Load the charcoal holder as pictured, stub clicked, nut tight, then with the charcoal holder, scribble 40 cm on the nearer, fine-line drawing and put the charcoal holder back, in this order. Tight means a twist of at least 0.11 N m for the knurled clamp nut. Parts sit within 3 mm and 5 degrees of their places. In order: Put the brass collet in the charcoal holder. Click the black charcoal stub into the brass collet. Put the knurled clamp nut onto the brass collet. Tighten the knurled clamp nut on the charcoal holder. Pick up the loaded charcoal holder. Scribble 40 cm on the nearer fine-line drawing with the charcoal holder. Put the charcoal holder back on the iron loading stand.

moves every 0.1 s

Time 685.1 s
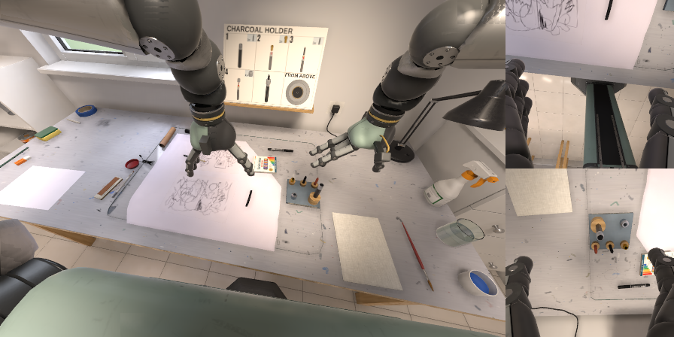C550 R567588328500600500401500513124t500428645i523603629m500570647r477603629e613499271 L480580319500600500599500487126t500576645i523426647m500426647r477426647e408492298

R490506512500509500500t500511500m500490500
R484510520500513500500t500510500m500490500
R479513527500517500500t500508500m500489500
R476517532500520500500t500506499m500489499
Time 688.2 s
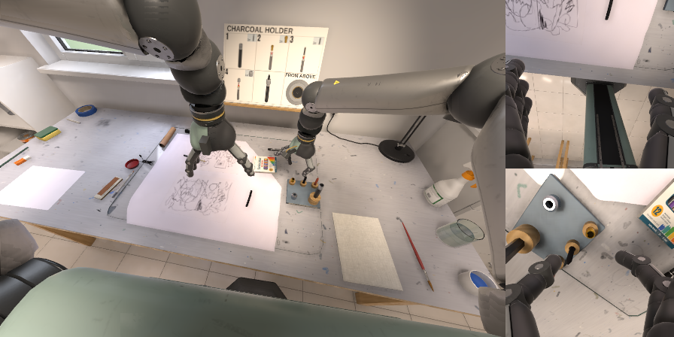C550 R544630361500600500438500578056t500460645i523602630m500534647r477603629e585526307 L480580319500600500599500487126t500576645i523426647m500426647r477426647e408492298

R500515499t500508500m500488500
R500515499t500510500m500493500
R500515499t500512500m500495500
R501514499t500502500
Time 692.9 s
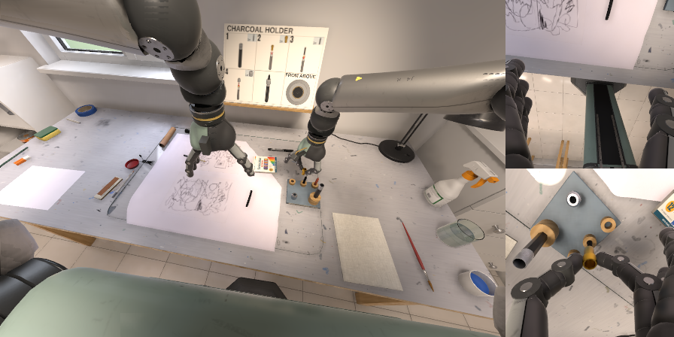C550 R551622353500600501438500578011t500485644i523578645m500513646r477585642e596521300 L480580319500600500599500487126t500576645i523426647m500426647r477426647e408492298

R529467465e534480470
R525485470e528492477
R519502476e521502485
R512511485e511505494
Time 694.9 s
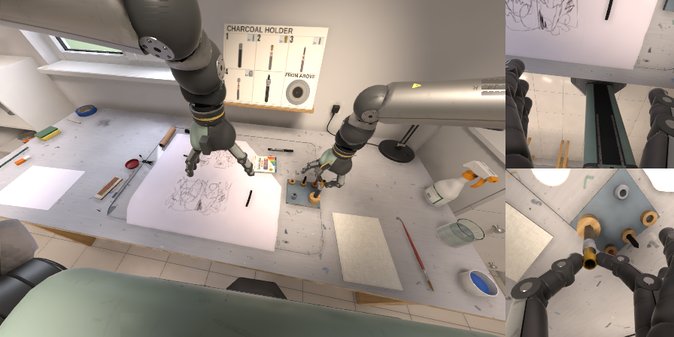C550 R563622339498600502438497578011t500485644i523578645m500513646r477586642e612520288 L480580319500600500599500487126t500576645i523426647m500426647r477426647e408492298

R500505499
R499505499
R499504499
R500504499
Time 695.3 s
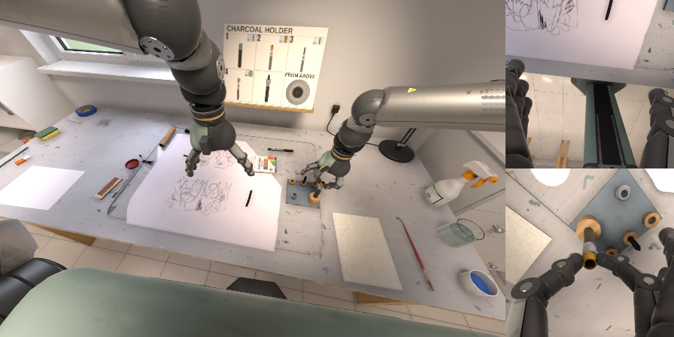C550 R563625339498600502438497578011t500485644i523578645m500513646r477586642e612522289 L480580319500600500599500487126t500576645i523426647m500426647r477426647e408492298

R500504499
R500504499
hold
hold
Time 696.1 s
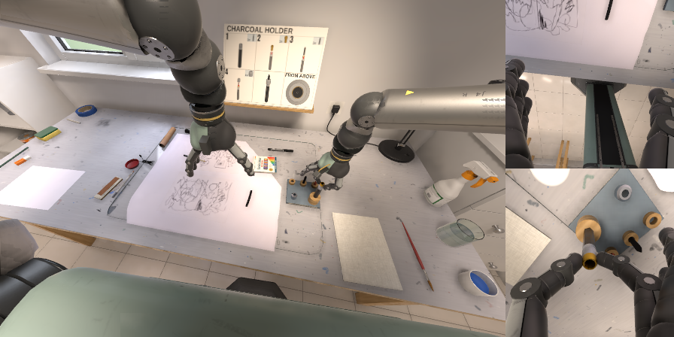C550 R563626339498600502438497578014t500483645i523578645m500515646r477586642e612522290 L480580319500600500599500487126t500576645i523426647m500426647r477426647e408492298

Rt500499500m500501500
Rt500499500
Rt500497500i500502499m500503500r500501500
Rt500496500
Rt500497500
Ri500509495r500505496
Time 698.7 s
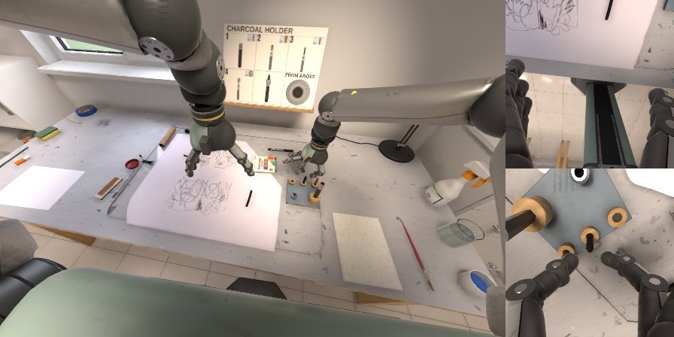C550 R556636359500600500425500566023t500479645i523602629m500520646r477603629e594529304 L480580319500600500599500487126t500576645i523426647m500426647r477426647e408492298

R500516500
R500519500
R500518499t500501500m500499500
R500512498
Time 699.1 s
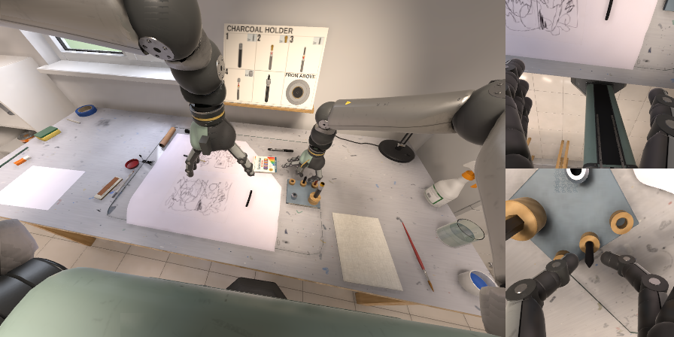C550 R556644359500600500425500566023t500479645i523602629m500519646r477603629e593534305 L480580319500600500599500487126t500576645i523426647m500426647r477426647e408492298

R500506499t500506498i500499501m500492497r500499501
Rt500501500i500501500m500499500r500499500
Rt500501500m500499500
Rt500506499i500497502m500492498r500498502
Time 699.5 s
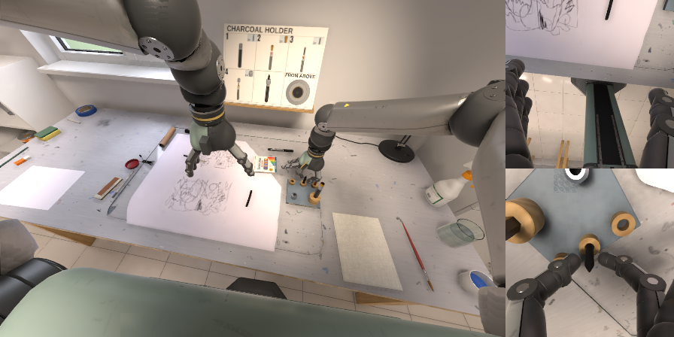C550 R556645359500600500425500566018t500481644i523602629m500516646r477599632e593535306 L480580319500600500599500487126t500576645i523426647m500426647r477426647e408492298

Rt500500501i500499500m500501501r500503498
Rt500503501i500501499m500499501
Rt500503501m500499502
Rt500504500
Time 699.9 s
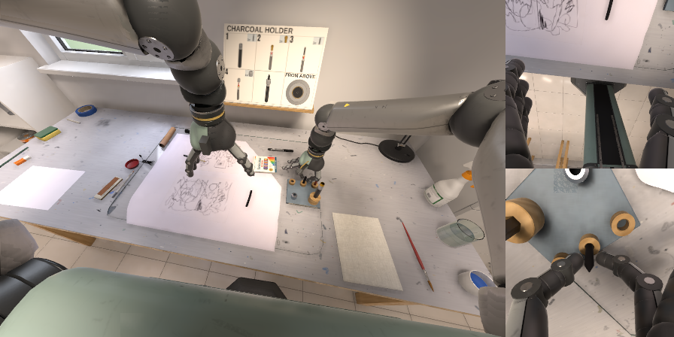C550 R556645359500600500425500566011t500485645i523600632m500514647r477601631e593535306 L480580319500600500599500487126t500576645i523426647m500426647r477426647e408492298

Rt500505500m500496500
Rt500505500m500495500
Rt500501499m500497499
Rt500508496i500500499m500486493r500500499
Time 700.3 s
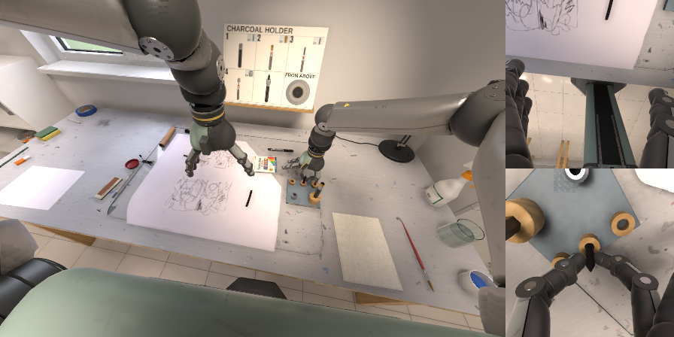C550 R556645359500600500425500566007t500487645i523600631m500512647r477601631e593535306 L480580319500600500599500487126t500576645i523426647m500426647r477426647e408492298

Rt500515492i500497502m500475486r500497503
Rt500520490i500494504m500470483r500494505
Ri500495504m500472484r500493505
Ri500496503r500493505
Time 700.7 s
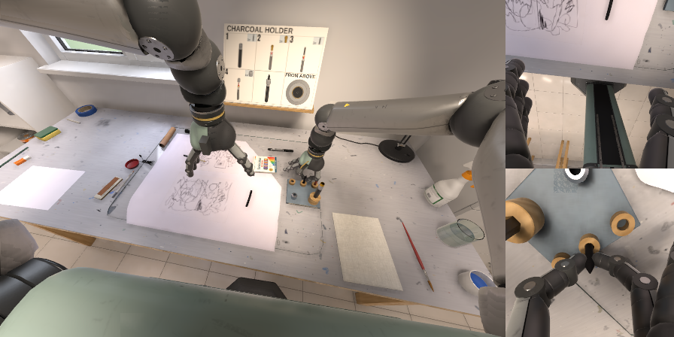C550 R556645359500600500425500566004t500488644i523591639m500510646r477594637e593535306 L480580319500600500599500487126t500576645i523426647m500426647r477426647e408492298

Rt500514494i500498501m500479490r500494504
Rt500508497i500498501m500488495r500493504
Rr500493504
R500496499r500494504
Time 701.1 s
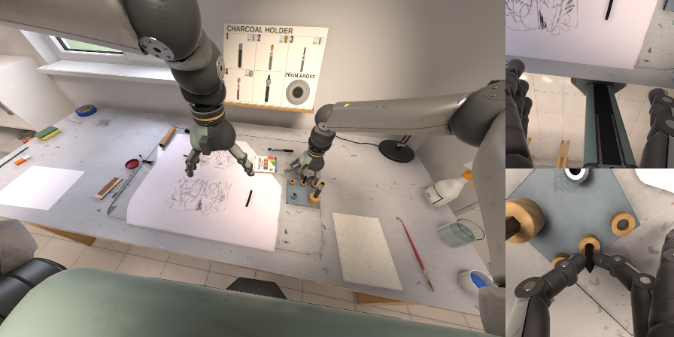C550 R556645359500600500425500566005t500488645i523585643m500510646r477586641e593535306 L480580319500600500599500487126t500576645i523426647m500426647r477426647e408492298

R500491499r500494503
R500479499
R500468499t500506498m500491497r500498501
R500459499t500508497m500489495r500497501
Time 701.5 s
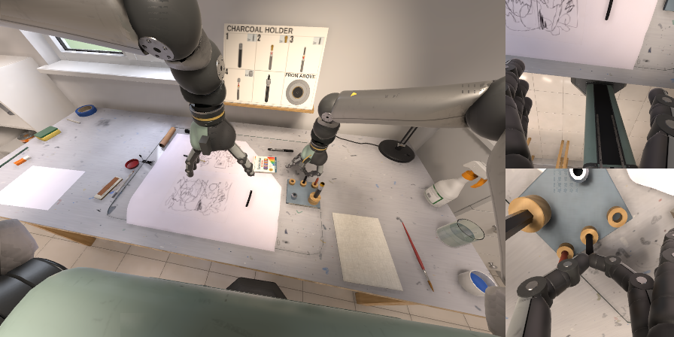C550 R556634359500600501425500566000t500491643i523584643m500505644r477582644e594530304 L480580319500600500599500487126t500576645i523426647m500426647r477426647e408492298

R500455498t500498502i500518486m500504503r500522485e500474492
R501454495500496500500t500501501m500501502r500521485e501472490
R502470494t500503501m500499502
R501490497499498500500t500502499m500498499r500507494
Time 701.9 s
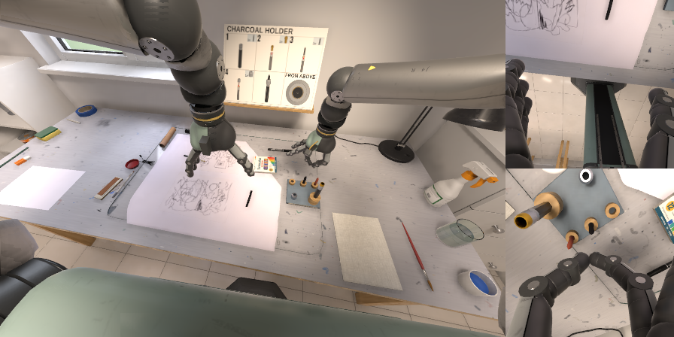C550 R556619358500600501423499563000t500491645i523597634m500507647r477601630e596520300 L480580319500600501599500487126t500576645i523426647m500426647r477426647e408492298

Rt500510495i500504496m500485492r500499501
Rt500516492i500499500m500475486r500495504
Rt500510496i500493505m500485493r500494505
Rt500502499i500492506m500496499r500494505
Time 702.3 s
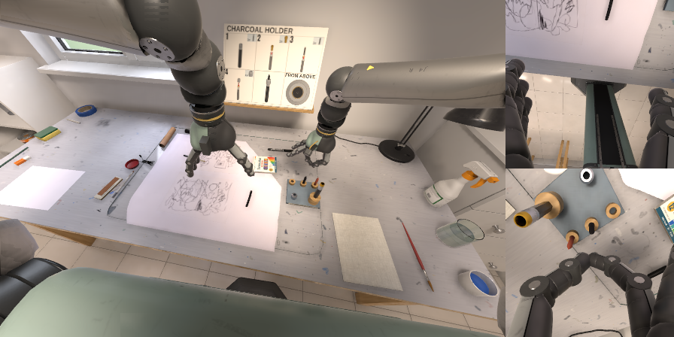C550 R556620358500600500423500563000t500493644i523590639m500505646r477597634e595520300 L480580319500600500599500487126t500576645i523426647m500426647r477426647e408492298

Rt500501499i500499501m500498499r500495503
R500502499t500496500i500504497m500503500r500499500
R500508500t500489500i500511492m500511500r500506496
R500517500t500486500i500509493m500515500
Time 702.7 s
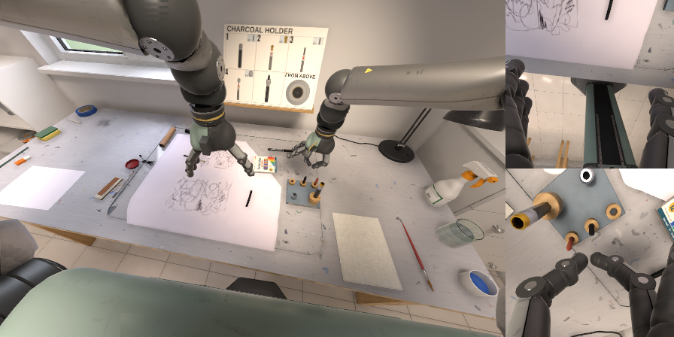C550 R556622359500600500423500563006t500487645i523593637m500511646r477598633e595521301 L480580319500600501599500487126t500576645i523426647m500426647r477426647e408492298

R500524500r500506496
R500526500r500503497
R499524500t500497500i500504497r500502498
R499516500
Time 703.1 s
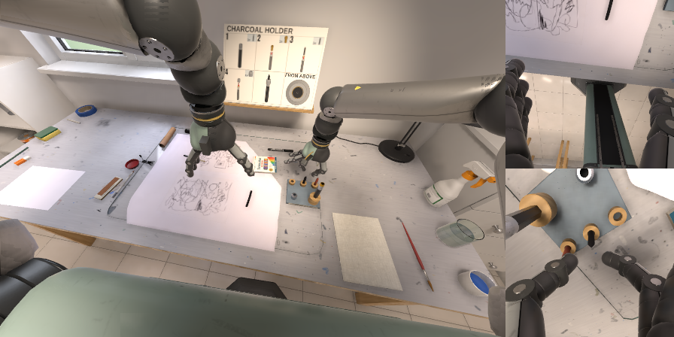C550 R556633359500600500423500563025t500478645i523597634m500521646r477600632e595528303 L480580319500600500599500487126t500576645i523426647m500426647r477426647e408492298

R499507500i500504497m500499500
Rt500501500i500505496
hold
R500499499
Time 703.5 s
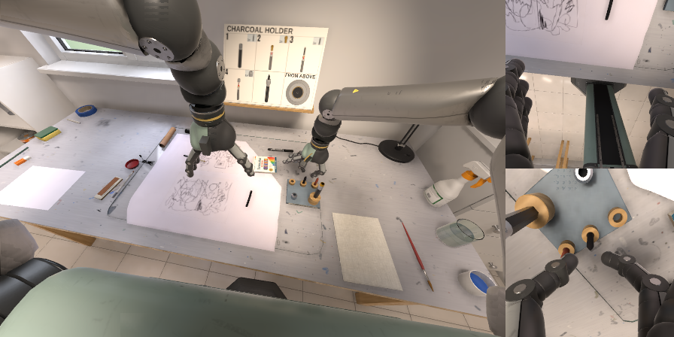C550 R556634359500600500423500563024t500478645i523602630m500520646r477600632e595529304 L480580319500600501599500487126t500576645i523426647m500426647r477426647e408492298

hold
hold
R500501499
R500504499
R500510499
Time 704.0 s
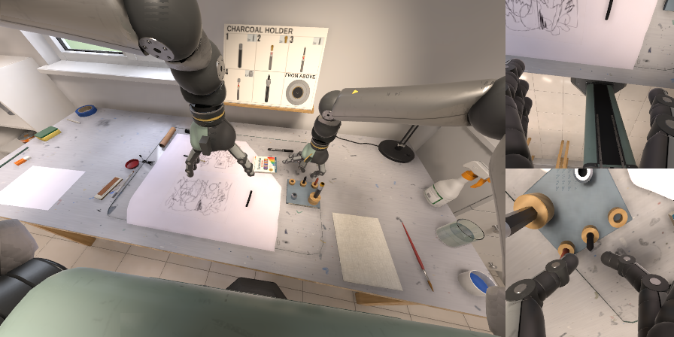C550 R556635359500600500423500563024t500478645i523603629m500520646r477600632e595530304 L480580319500600500599500487126t500576645i523426647m500426647r477426647e408492298

R500516499
R500519499e495511505
R500518498t500501500m500499500e494510505
R500512499e497508503
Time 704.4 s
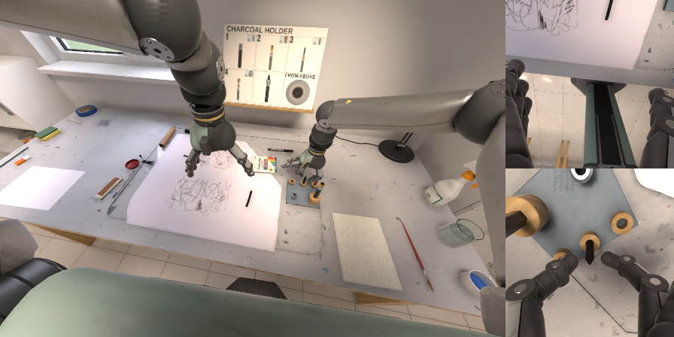C550 R556643359500600500423500563023t500479645i523603629m500520646r477600632e593534305 L480580319500600500599500487126t500576645i523426647m500426647r477426647e408492298

R500506499t500505499i500498501m500492498r500502498e500510502
R500501499501500500500t500501500i500499500m500500501r500503497
Rt500501500i500501500m500500501
Rt500507498i500499501m500490497r500502498
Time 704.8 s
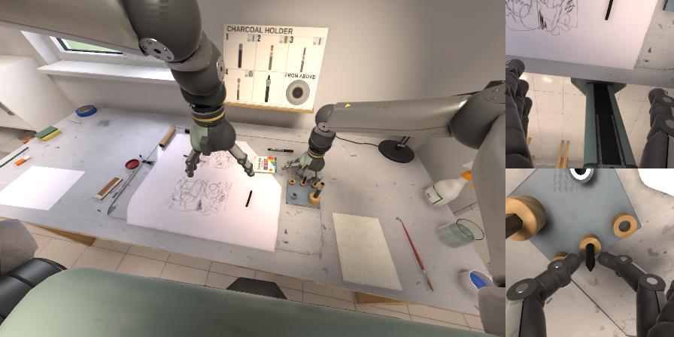C550 R556645359500600500422500563019t500481644i523601630m500517646r477599632e594536305 L480580319500600501599500487126t500576645i523426647m500426647r477426647e408492298

Rt500500501i500501499m500499500r500503497
Rt500503501m500497501
Rt500502501m500499502r500504496
Rt500504501m500497501
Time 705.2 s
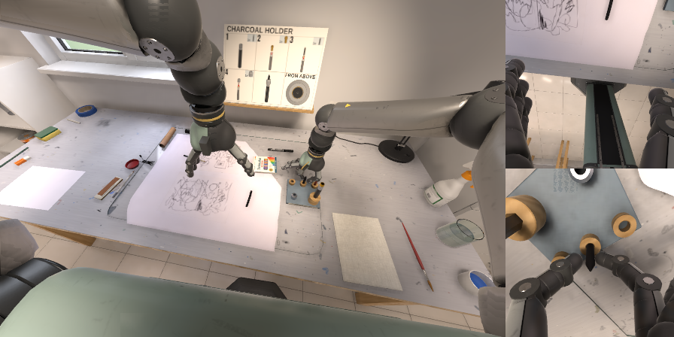C550 R556645359500600500423500563012t500484645i523602629m500513647r477598633e594536305 L480580319500600500599500487126t500576645i523426647m500426647r477426647e408492298

Rt500505500i500501500m500494500
Rt500505500m500494500
Rt500503499m500494498
Rt500511495i500496504m500482491r500502498
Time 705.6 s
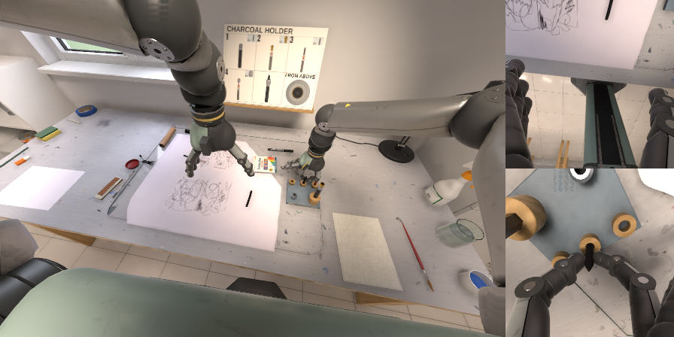C550 R556645359500600500423500563007t500486646i523603629m500511648r477598633e594536305 L480580319500600500599500487126t500576645i523426647m500426647r477426647e408492298

R500500499t500518491i500494506m500472483r500499501
Rt500520489i500492506m500470481r500496503
Rt500521489i500492506m500469481r500495504
Ri500493505m500470482r500495504
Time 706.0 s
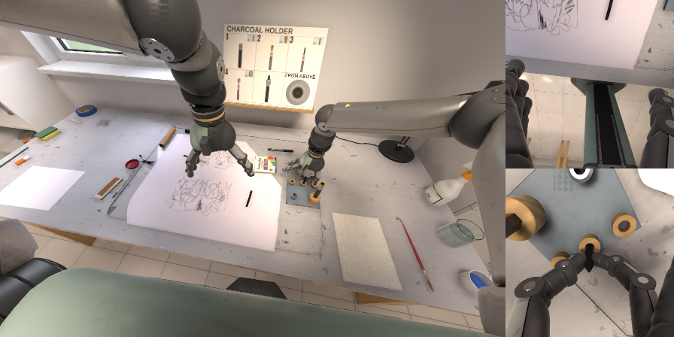C550 R556645359500600500423500563003t500488644i523593637m500509646r477594636e594536305 L480580319500600500599500487126t500576645i523426647m500426647r477426647e408492298

Rt500520490i500497502r500494504
Rr500496502
Ri500501499r500497502
R500498499r500496502
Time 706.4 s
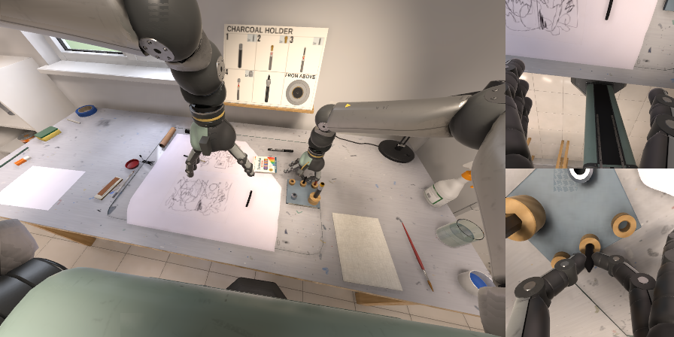C550 R556645359500600500423500563003t500488644i523586642m500509646r477589640e594536305 L480580319500600500599500487126t500576645i523426647m500426647r477426647e408492298

R500495499r500494503
R500489499r500496502
R500475499r500496502
R500461499r500496502
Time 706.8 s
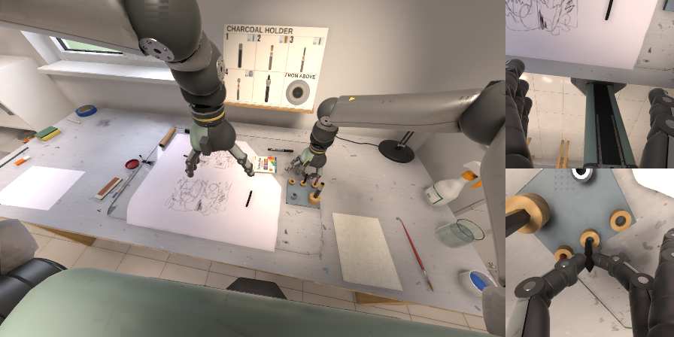C550 R556637359500600501423500563003t500488644i523584643m500509646r477583643e595533304 L480580319500600500599500487126t500576645i523426647m500426647r477426647e408492298

R500452498
R500449496500498500500e500471491
R502449489499491500500r500497501e503468487
R506453482499483500500e508469482
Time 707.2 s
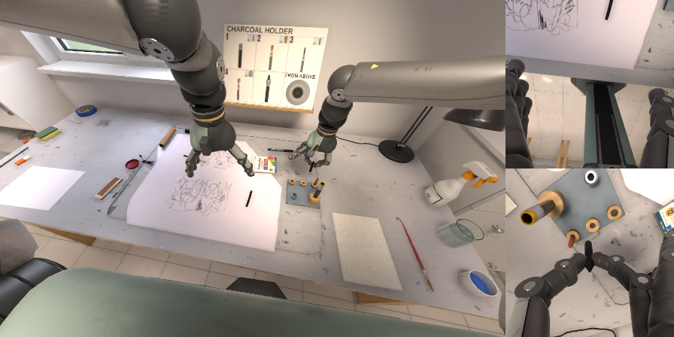C550 R557616356500600500417500556003t500488644i523584643m500509646r477579645e597521299 L480580319500600500599500487126t500576645i523426647m500426647r477426647e408492298

R509465473500476500500
R511479466500471500500
R512492465499469500500
R511502470499472500500
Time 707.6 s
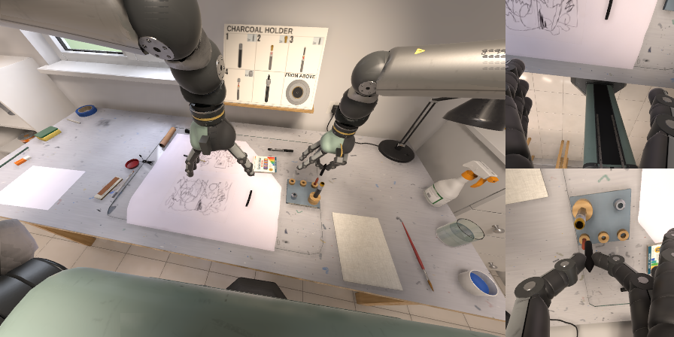C550 R561608343500600501401500516003t500488644i523584643m500509646r477578645e606512290 L480580319500600500599500487126t500576645i523426647m500426647r477426647e408492298

R507506479500481500500
R503505489500490499500
R501502495
R500500498499499500500
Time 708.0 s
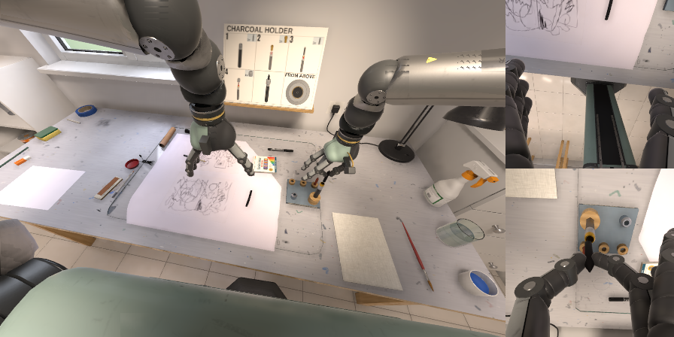C550 R563610339501600501400501502003t500488644i523584643m500509646r477578645e609512286 L480580319500600500599500487126t500576645i523426647m500426647r477426647e408492298

hold
hold
hold
R499501498500500501500
R499503499500500502500
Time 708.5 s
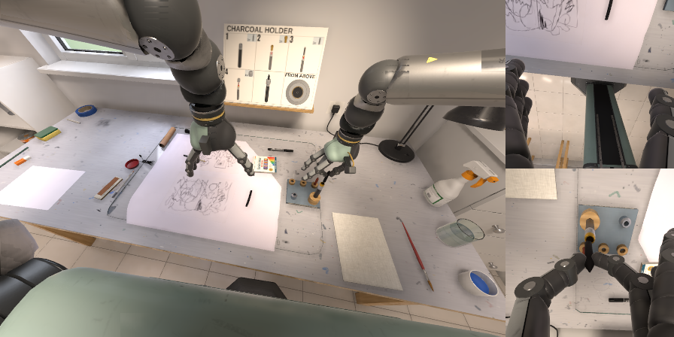C550 R563611339500600500400500502003t500488644i523584643m500509646r477578645e610512286 L480580319500600500599500487126t500576645i523426647m500426647r477426647e408492298

R500504499500500502500
R500504499500500502500
R500504499
R500505499e499501502
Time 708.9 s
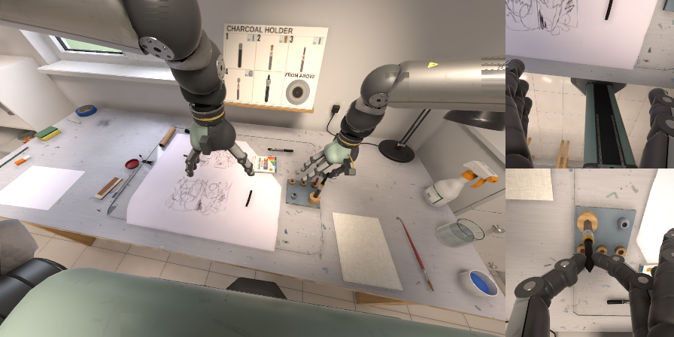C550 R563613339497600500400497502003t500488644i523584643m500509646r477578645e611514286 L480580319500600500599500487126t500576645i523426647m500426647r477426647e408492298

R500505499
R499504499
R499504499
R500505499
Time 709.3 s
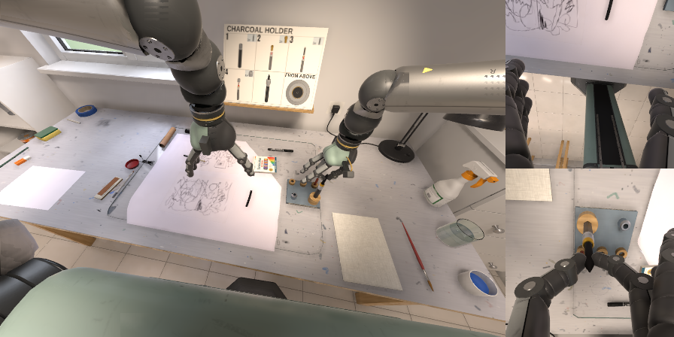C550 R563615339497600500400497502003t500488644i523584643m500509646r477578645e611515287 L480580319500600500599500487126t500576645i523426647m500426647r477426647e408492298

R500505499
R500504499
R500504499
R500505499
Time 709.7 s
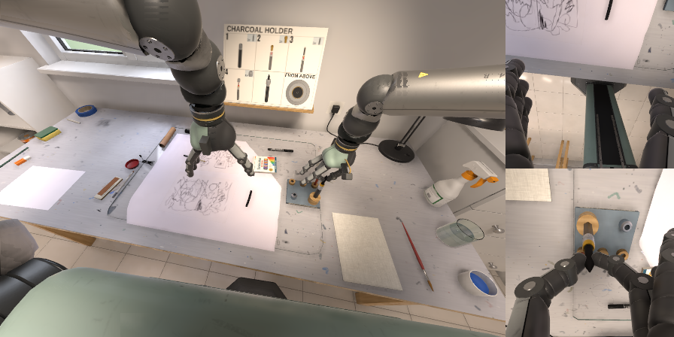C550 R563618339497600500400497502003t500488644i523584643m500509646r477578645e611516287 L480580319500600500599500487126t500576645i523426647m500426647r477426647e408492298

R500505499
R499504499
R499504499
R500504499
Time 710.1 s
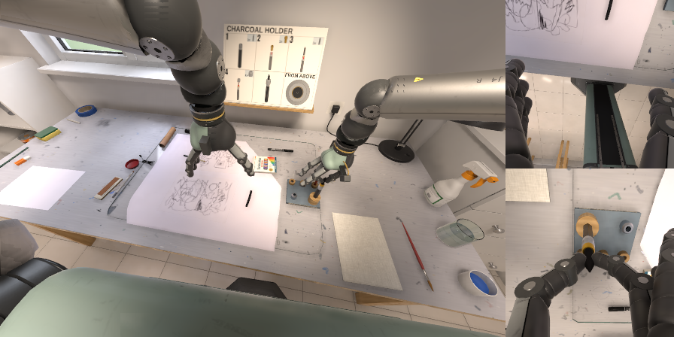C550 R563620339497600500400497502003t500488644i523584643m500509646r477578645e611517288 L480580319500600500599500487126t500576645i523426647m500426647r477426647e408492298

R500505499
R500505499
hold
R500499498
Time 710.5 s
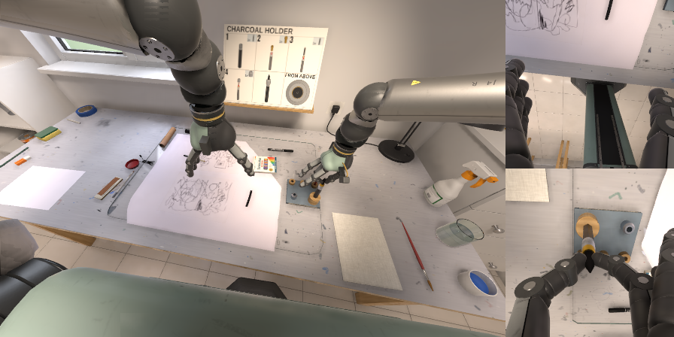C550 R563621339497600500400497502003t500488644i523584643m500509646r477578645e611518289 L480580319500600501599500487126t500576645i523426647m500426647r477426647e408492298

hold
hold
hold
hold
hold
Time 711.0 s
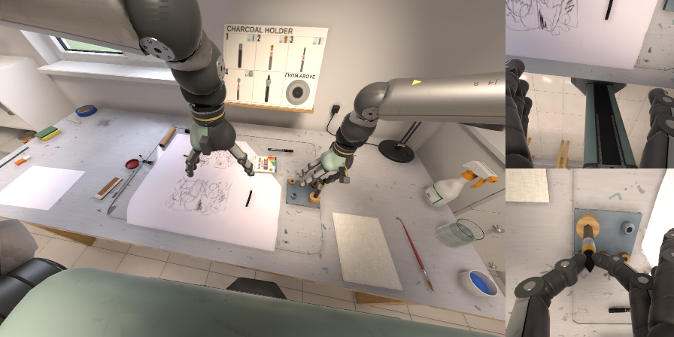C550 R563621339497600500400497502003t500488644i523584643m500509646r477578645e611518289 L480580319500600500599500487126t500576645i523426647m500426647r477426647e408492298

R500502499
R500503499
R500505499
R500507499
R500508498
R500509498
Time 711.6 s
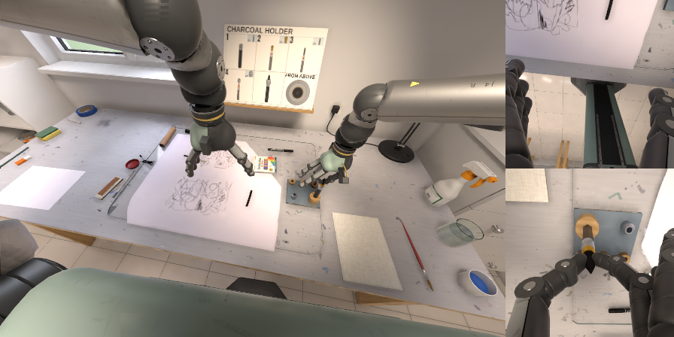C550 R563622339497600500400497502003t500489644i523584643m500509646r477578645e611519289 L480580320500600501599500487126t500576645i523426647m500426647r477426647e408492299

hold
hold
R501505499
R501503499
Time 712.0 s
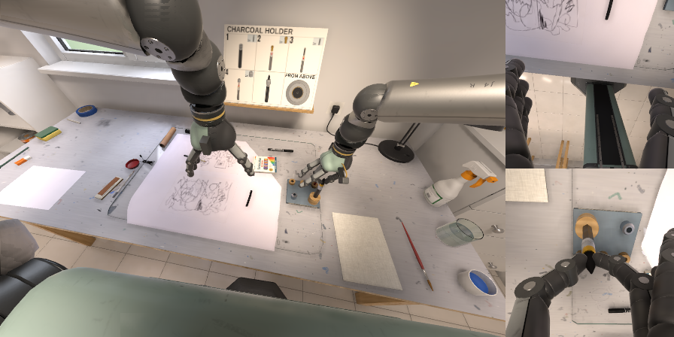C550 R563622339497600500400497502003t500489644i523584643m500510646r477578645e611519289 L480580320500600501599500487126t500576645i523426647m500426647r477426647e409492299

R501501498
R501499498
R500499498
hold
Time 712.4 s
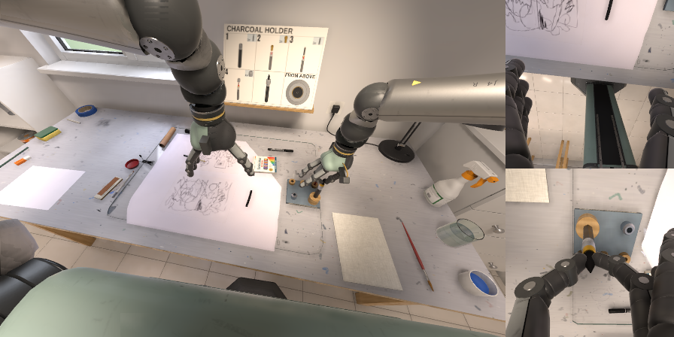C550 R563621339497600500400497502003t500489644i523584643m500509646r477578645e611519289 L480580319500600500599500487126t500576645i523426647m500426647r477426647e408492298

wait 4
R499500500
hold
hold
hold
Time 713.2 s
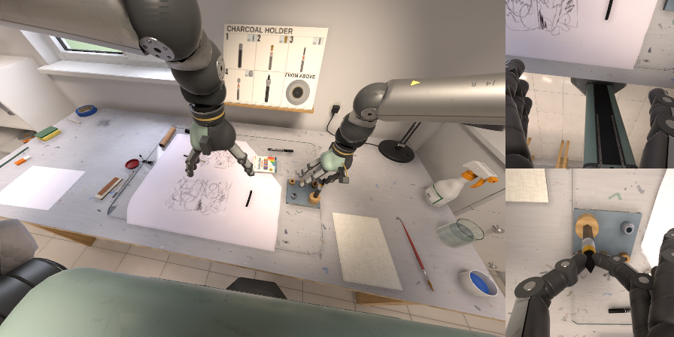C550 R563621339497600500400497502003t500489644i523584643m500509646r477578645e611519289 L480580319500600500599500487126t500576645i523426647m500426647r477426647e408492298

Rt500510496i500503499m500483493
Rt500499500i500501500m500499500
Rm500501500
Ri500498501
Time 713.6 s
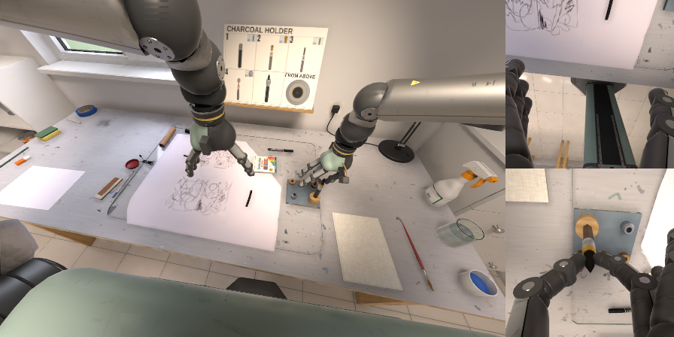C550 R563621339497600500400497502007t500487644i523584643m500512647r477578645e611519289 L480580319500600500599500487126t500576645i523426647m500426647r477426647e408492298

Rt500500499i500499500m500500499
Rt500499500i500499500m500501500r500502499
Rt500496500i500502499m500504500r500505498
Ri500502500
hold
Ri500509494r500511494
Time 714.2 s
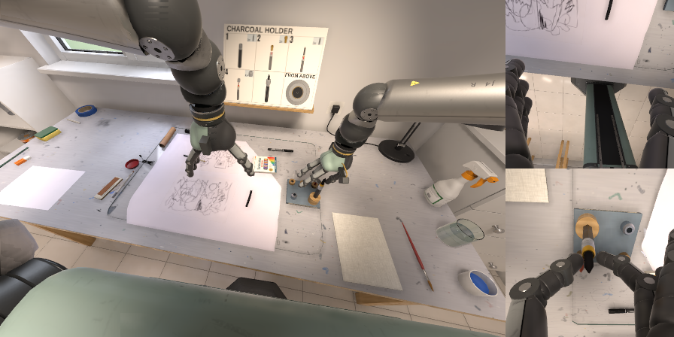C550 R563622339497600500400497502014t500483644i523586642m500515647r477582643e611519289 L480580319500600500599500487126t500576645i523426647m500426647r477426647e408492298

R500495499t500497501i500507495m500503500r500513492
R500487499t500493501i500513491m500506500r500513492
R499477499t500490501i500507494m500509500r500509493
R496468499501497500500t500491500i500508494m500508500r500508493
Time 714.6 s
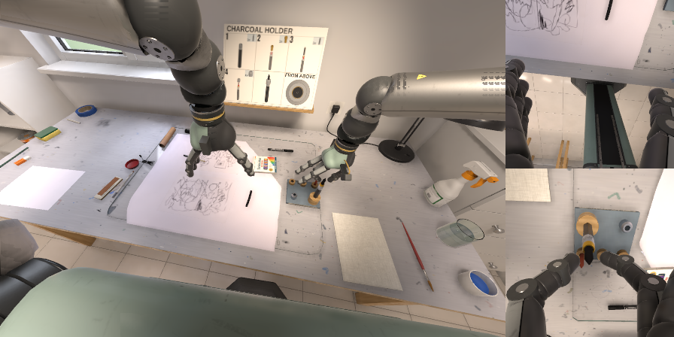C550 R563617339497600500400497502024t500478645i523595635m500520647r477596635e611516287 L480580319500600500599500487126t500576645i523426647m500426647r477426647e408492298

R490473501501491500500i500507494m500506500r500506495
R483488502500483499500r500505496e483488507
R475505504500477498500e476494516
R470519505501472498500e473502522
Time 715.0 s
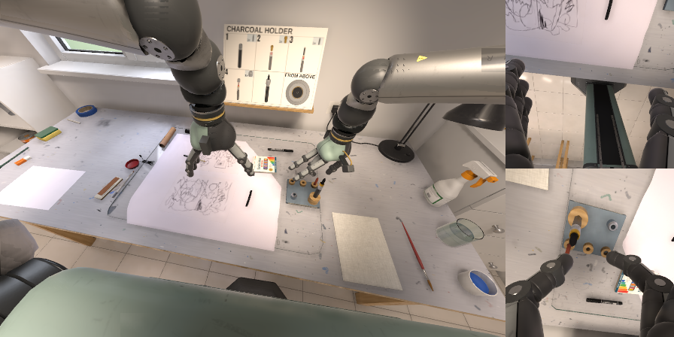C550 R556611340498600500402498479036t500473645i523602630m500526647r477603629e605511290 L480580319500600501599500487126t500576645i523426647m500426647r477426647e408492298

R470529505501471499500e473510524
R472536504500472499500e472515525
R478538503500478499500e475519523
R487538501501486500500e483521518
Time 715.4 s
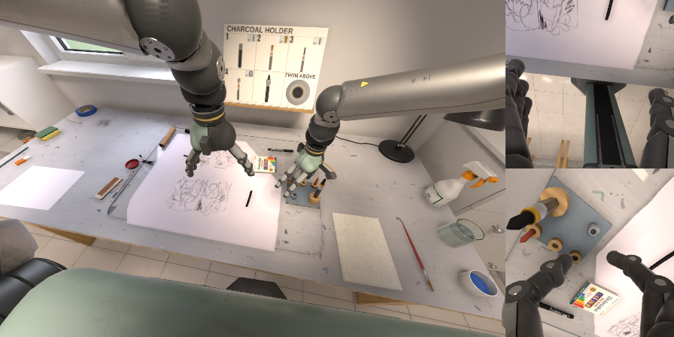C550 R544626342500600499418500443036t500472645i523602629m500526647r477603629e594517299 L480580319500600500599500487126t500576645i523426647m500426647r477426647e408492298

R494537500501493500500e495526513
R498533499e502532511
R500526498
R501515499
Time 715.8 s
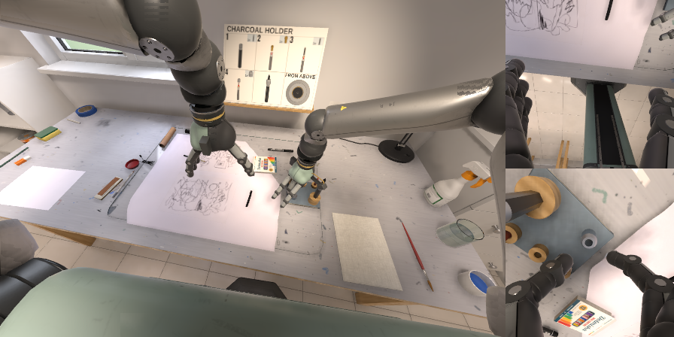C550 R543640342500600500422500438036t500472645i523602629m500526647r477603629e593528304 L480580319500600501599500487126t500576645i523426647m500426647r477426647e408492298

R500506499
R500501499
hold
hold
